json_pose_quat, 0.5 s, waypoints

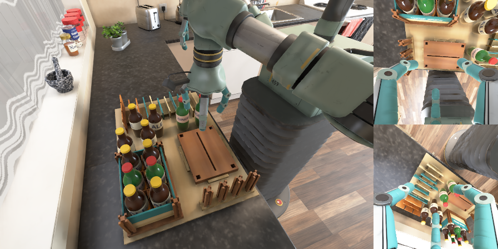R 362 -273 335, 0 0 -100, 0 100 0, 86, tips 0 -56 147, 42 24 147, -42 24 147. L 480 62 281, 0 0 -100, 48 -87 0, 86, tips 0 56 147, 42 -24 147, -42 -25 147. Base. Camera 659 373 607, -26 -64 -72, -92 40 -2
{"right": {"position": [0.362, -0.273, 0.335], "rotation": [0.000, 0.000, -1.000, -0.002], "gripper": 0.086, "thumb": [0.000, -0.056, 0.147], "index": [0.042, 0.024, 0.147], "middle": [-0.042, 0.024, 0.147]}, "left": {"position": [0.480, 0.062, 0.281], "rotation": [0.000, 0.968, 0.250, -0.002], "gripper": 0.086, "thumb": [0.000, 0.056, 0.147], "index": [0.042, -0.024, 0.147], "middle": [-0.042, -0.025, 0.147]}, "base": [0.000, 0.000, 0.000]}

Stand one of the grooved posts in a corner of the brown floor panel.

{"right": {"position": [0.362, -0.272, 0.336], "rotation": [0.000, 0.000, -1.000, -0.001], "gripper": 0.045, "thumb": [0.000, -0.036, 0.147], "index": [0.022, 0.013, 0.147], "middle": [-0.022, 0.013, 0.147]}, "left": {"position": [0.504, 0.123, 0.278], "rotation": [0.000, 0.896, 0.444, -0.001], "gripper": 0.052, "thumb": [0.000, 0.037, 0.147], "index": [0.028, -0.016, 0.147], "middle": [-0.027, -0.016, 0.147]}}
